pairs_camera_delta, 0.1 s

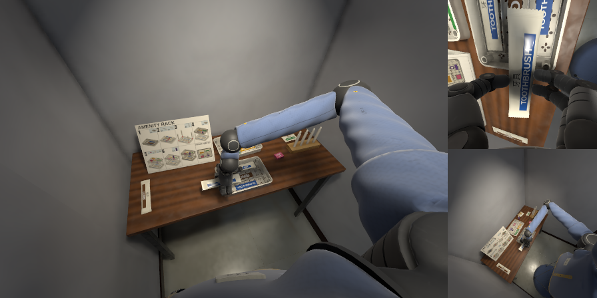R -12 177 906, -13 46 88, 25 87 -42, 39, tips 0 -34 159, 15 28 160, -15 28 160. Base. Head -15 47. Camera 865, 0 -68 -73

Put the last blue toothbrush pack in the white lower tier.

position x=+52 y=-4 z=+9 rotation rx=-9.1 ry=+2.9 rz=-4.1 grip=-15 thumb thumb_x=+0 thumb_y=+3 thumb_z=-1 index index_x=+0 index_y=-3 index_z=-1 middle middle_x=+0 middle_y=-3 middle_z=-1 | base forward=+0 left=+0 turn_left=+0.0 | head pan=+0.1 tilt=+0.0
